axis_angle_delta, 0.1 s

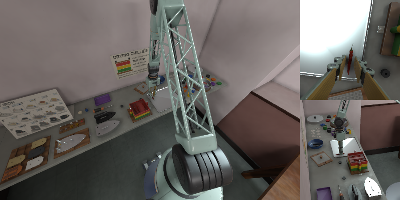R 715 -209 42, 0 0 -100, 1 100 0, 28. Base. Head -28 49. Camera 49 173 838, 58 -31 -75, -47 -88 0

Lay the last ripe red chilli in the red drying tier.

position: 0.0 0.1 -1.1; rotation: -0.45 -0.71 0.54 0.1
base: 0.0 0.0 0.0
head: 0.1 -0.1
